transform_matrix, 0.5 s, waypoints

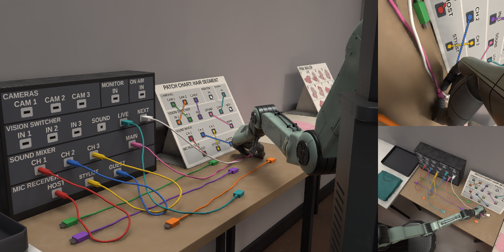R 794 227 784, 55 -34 -77, 58 82 5, 8, tips 22 37 129, 24 76 131, 8 53 89, -14 48 80. Base. Camera -597 243 1205, 96 15 -22, 16 -99 0
matrix: -0.607 0.575 0.548 0.794 0.470 0.816 -0.336 0.227 -0.641 0.053 -0.766 0.784; gripper: 0.008; thumb: 0.022 0.037 0.129; index: 0.024 0.076 0.131; middle: 0.008 0.053 0.089; ring: -0.014 0.048 0.080
base: 0.000 0.000 0.000

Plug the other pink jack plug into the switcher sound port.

matrix: -0.607 0.575 0.548 0.794 0.469 0.816 -0.336 0.227 -0.641 0.053 -0.766 0.783; gripper: 0.001; thumb: 0.022 0.038 0.129; index: 0.024 0.066 0.131; middle: 0.007 0.053 0.089; ring: -0.014 0.049 0.080
